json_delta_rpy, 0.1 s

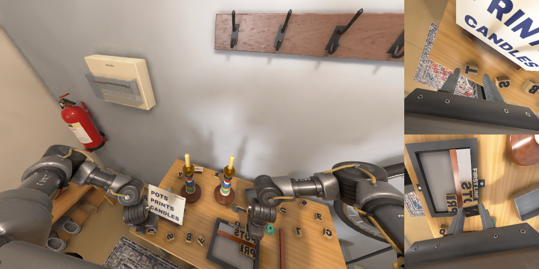R 365 -153 102, 0 -1 -100, 100 0 0, 33. L 290 302 54, 0 0 -100, 15 -99 0, 52. Base. Camera 134 17 822, 75 15 -65, 19 -98 0

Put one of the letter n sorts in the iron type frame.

{"right": {"position": {"x": -13.5, "y": 9.1, "z": -12.3}, "rotation": {"roll": -0.4, "pitch": -0.2, "yaw": -2.2}, "grip": 0.00}}
